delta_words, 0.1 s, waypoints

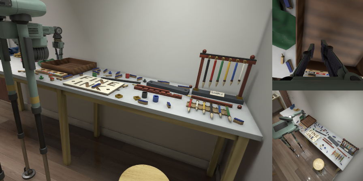R -712 341 1613, 0 100 0, 98 0 -19, 20. Base. Camera 1243, 3 36 93, 100 -8 0

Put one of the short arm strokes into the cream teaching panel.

R right 0 tipaway 0 B502510502
